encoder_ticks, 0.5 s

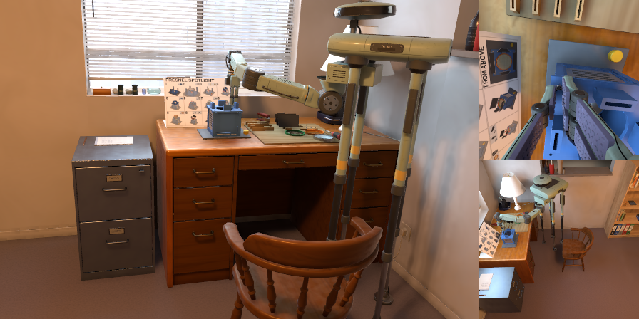R joints -24 102 82 76 80 100 78, 799 -155 166, 0 0 -100, -74 67 0, 8. Torso joints 604. Base. Camera -252 1900 576, 41 -86 -31, -89 -45 5
1778,3208,2984,2910,2960,3186,2940,8,604,0,0,2048

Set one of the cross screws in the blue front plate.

1793,3189,2962,2900,2986,3208,3686,0,604,0,0,2048
